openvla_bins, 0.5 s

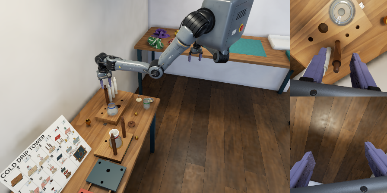R 470 -349 1803, 1 79 62, -98 13 -16, 94. L -277 -79 1354, 2 78 63, -93 25 -29, 46. Base. Camera 1763, -1 -78 -62

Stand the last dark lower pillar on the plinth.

128 128 128 128 128 128 255 112 104 149 128 128 128 124 128 128 128
